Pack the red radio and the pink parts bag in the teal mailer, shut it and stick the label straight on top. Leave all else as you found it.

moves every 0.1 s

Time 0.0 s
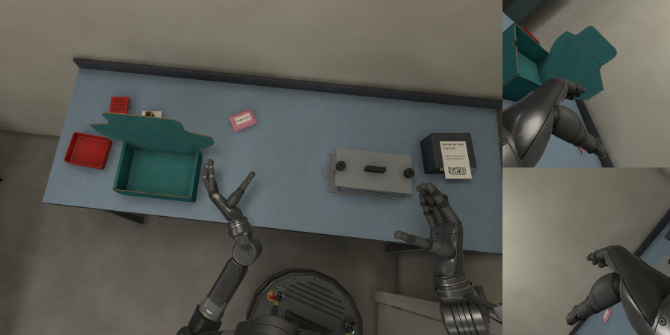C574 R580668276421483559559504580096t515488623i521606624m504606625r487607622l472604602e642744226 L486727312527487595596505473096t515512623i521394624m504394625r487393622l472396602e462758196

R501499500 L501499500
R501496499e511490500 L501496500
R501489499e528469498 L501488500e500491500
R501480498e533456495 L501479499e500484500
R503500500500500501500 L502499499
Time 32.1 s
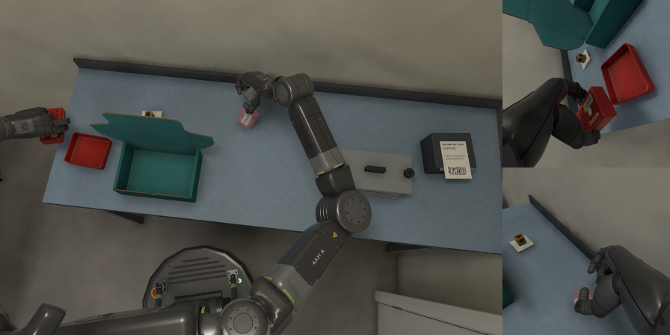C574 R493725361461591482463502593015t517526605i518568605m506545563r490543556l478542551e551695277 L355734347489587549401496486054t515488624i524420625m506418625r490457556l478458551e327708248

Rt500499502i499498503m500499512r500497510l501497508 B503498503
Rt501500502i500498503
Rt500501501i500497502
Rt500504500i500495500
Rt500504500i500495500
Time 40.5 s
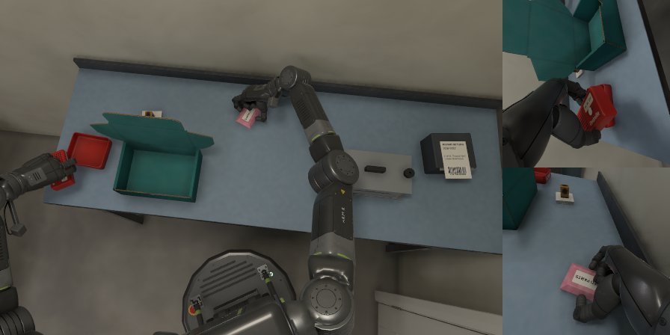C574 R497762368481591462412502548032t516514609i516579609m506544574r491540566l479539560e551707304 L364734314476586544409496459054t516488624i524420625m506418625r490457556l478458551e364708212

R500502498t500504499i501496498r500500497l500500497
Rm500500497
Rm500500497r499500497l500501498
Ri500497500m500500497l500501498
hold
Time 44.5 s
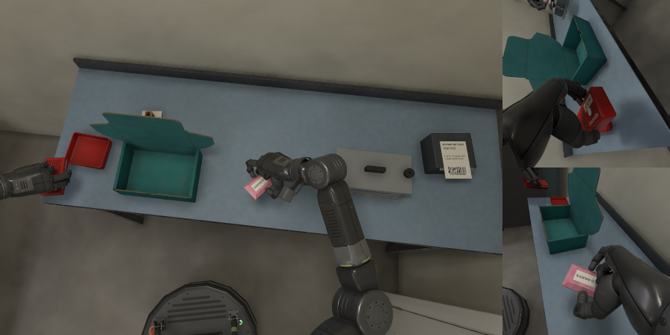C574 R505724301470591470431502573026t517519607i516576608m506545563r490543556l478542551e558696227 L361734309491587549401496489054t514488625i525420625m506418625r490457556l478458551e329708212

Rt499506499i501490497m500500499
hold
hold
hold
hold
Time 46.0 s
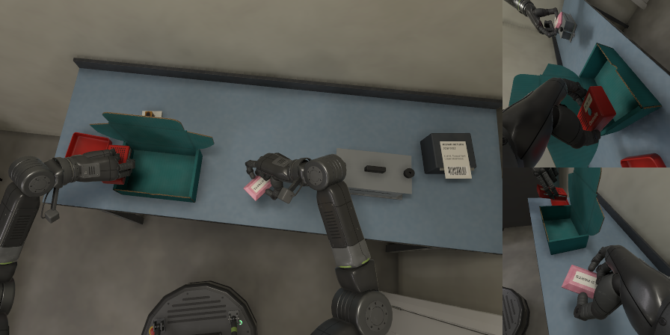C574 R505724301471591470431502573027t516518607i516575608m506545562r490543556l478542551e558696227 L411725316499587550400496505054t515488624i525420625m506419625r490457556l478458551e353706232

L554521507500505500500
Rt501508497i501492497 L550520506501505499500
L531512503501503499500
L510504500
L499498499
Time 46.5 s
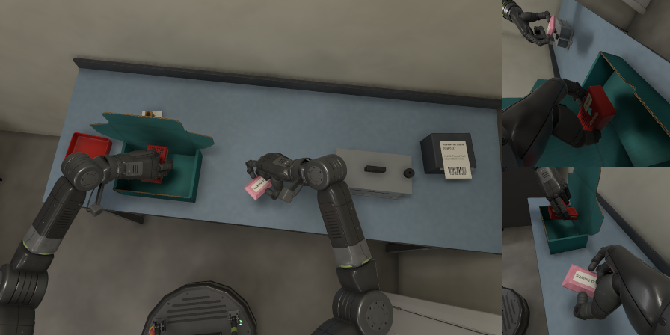C574 R505724301470591470431502573026t517519607i516575608m506545562r490543556l478542551e558696227 L431734319502587550401496511054t516488625i524420625m506419625r490457556l478458551e367708236

hold
hold
hold
L499512499
L499526499e501509496
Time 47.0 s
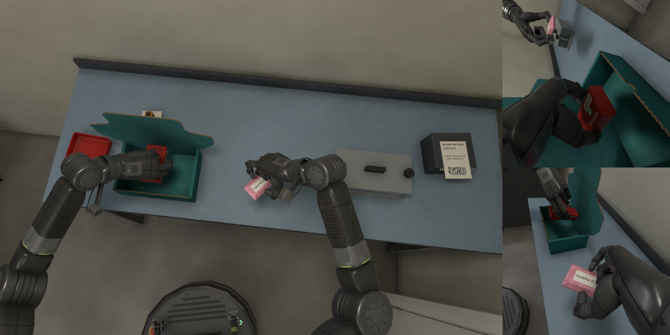C574 R505724301470591470431502573026t517519607i516575608m506545562r490543556l478542551e558696227 L431735319503586550401497511054t516488625i524420625m506419625r490457556l478458551e367709236

L499534498t500485498e502512495
L499531499
L499530498
L499526499
L499520499
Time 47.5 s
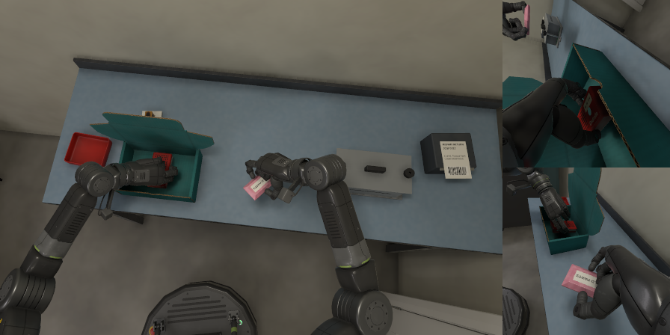C574 R505724301471591470431502573026t517519607i516575608m506545562r490543556l478542551e558696227 L431752319503587550401497511054t516488624i524420625m506419625r490457556l478458551e369715233

L500513499t500489499i499507499m500503499
L499506498t500496500i500502500m500501500
L499502499t500501500i500499500m500499500
L499499499t500501500i500499500
L499498499t500501500i500498500m500498500
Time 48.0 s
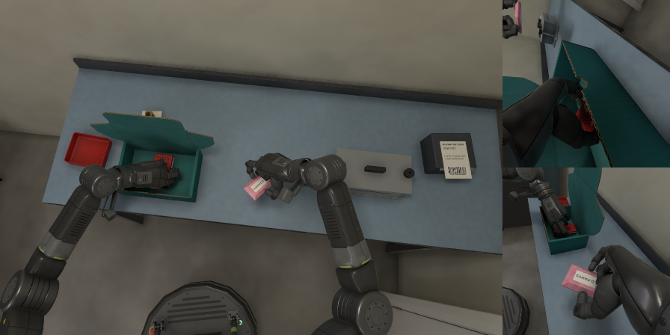C574 R505724301470591470431502573026t517519607i516575608m506545562r490543556l478542551e558696227 L431756319503586550401497511058t516491624i524419625m506417625r490457556l478458551e369716232

Lt500502500i500497500m500498500
Rt499507499 L499497499t500505500i500494500m500494500r500501501l500501501
Lt499507500i500491500m500492500r500501502l500500503
Lr500502506l501502505
Li499496500r500501504l501501503
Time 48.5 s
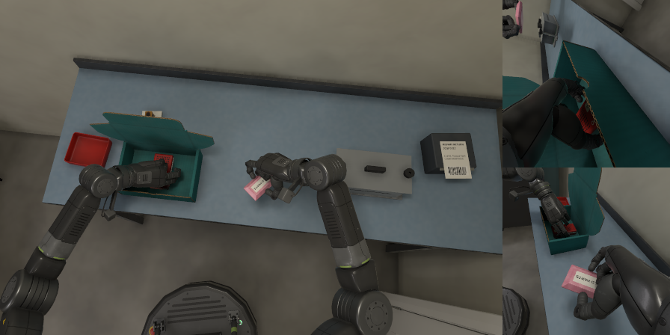C574 R505724301470591470431502573026t516518607i516575608m506545562r490543556l478542551e558696227 L431755319503587550401497511074t516497624i524409625m506409625r490459560l478460555e369716233

Lr501503504l501502505
Lr500501505
L499488499
L499470499l500500502
L499456499
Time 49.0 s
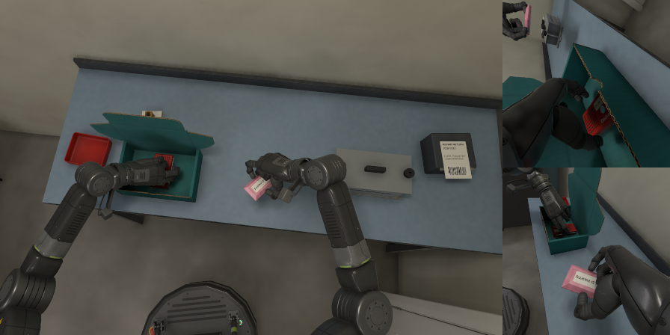C574 R505724301470591470431502573026t515518608i516575608m506545562r490543556l478542551e558696227 L431748319503586550401497511075t515498624i523408625m506409625r490460565l478461559e368714233

L499452499r500500501
R486496502500507500500 L499447499498494496500
R462492508500519500500 L499440499495484490500
R442488512500528500500 L498435499493476485500
R434486513501532500500 L498433500493473483500e491482505
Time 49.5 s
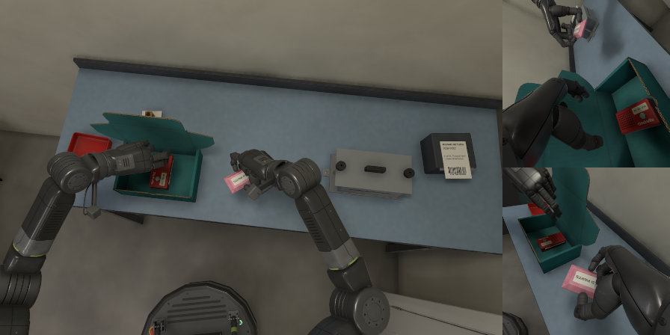C574 R489721305464591479454502589026t515518608i516575608m506545562r490543556l478542551e557697228 L431719319504589545402512486075t515498624i523408625m506409625r490460566l478461560e365706237

R434490513501533500500 L498432500492473482500
R436497513500533500500 L499433500492474482500
R437506513500533501500 L499433500492474482500
R439516513501534501500 L499433499493474483500
R440524513501534500500 L498437501493473483500
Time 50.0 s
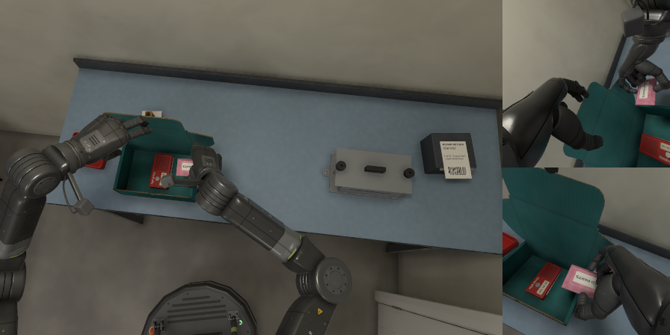C574 R456724313458591503511502599026t515518608i516575608m506545562r490543556l478542551e540700241 L430684319514592537426534441075t515498624i523408625m506409625r490460566l478461560e364694240

R442529512500533500500 L497444503492473483500
R443533512500533500500e426516520 L494454514492474482500
R443534512500533500500e418512514 L490464530493474482500
R455527509500526499500e431508507 L489485537493474483500
R478514503500514499500e463504502 L489512534493474484500
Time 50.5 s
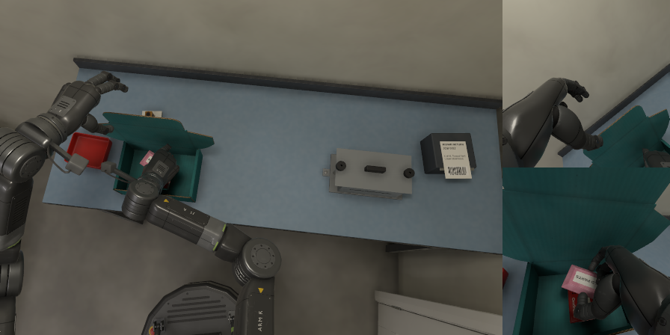C574 R429739320465591523558502582026t515518608i516575608m506545562r490543556l478542551e503707250 L426668331526591533474539412075t515498624i523408625m506408625r490460566l478461560e371682244

L493523523494479487500
R503499499t501508498 L499514510
R502499499 L501503501500497498500
hold
hold
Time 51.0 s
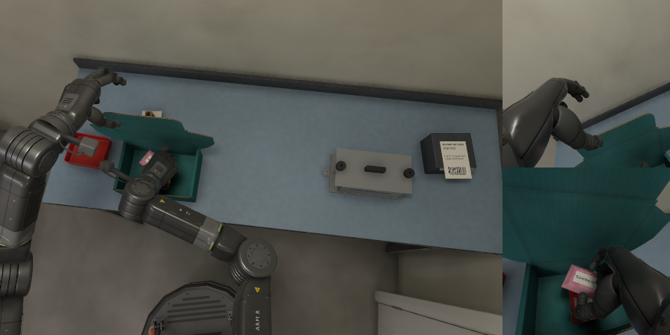C574 R430740320465591524559502581026t516518608i516574608m506545562r490543556l478542551e500707250 L426673336530589533490538408075t515498624i523408625m506408625r490460566l478461560e373685244

hold
hold
L501500499
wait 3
Li500499500m500501500
Lt500503500i498496500m500512498
Lt500508500i495491500m499537481
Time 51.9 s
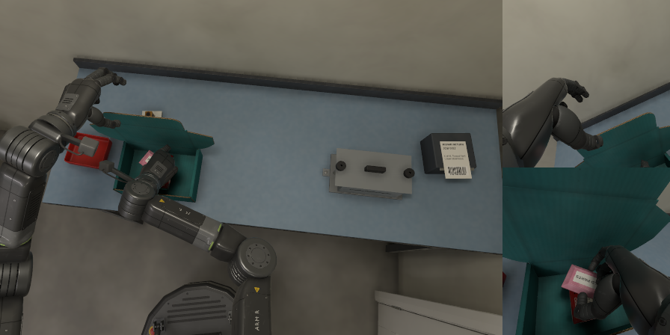C574 R429740320465591524559502581026t516518608i516574608m506545562r490543556l478542551e500707250 L426674336530589533490538408075t515499624i523407625m506412624r490460566l478461560e373686244

Lt500512499i494488499m500543463
Lt500511498i494491498m501532458
Lt500506499
hold
Lt500501500m500501494
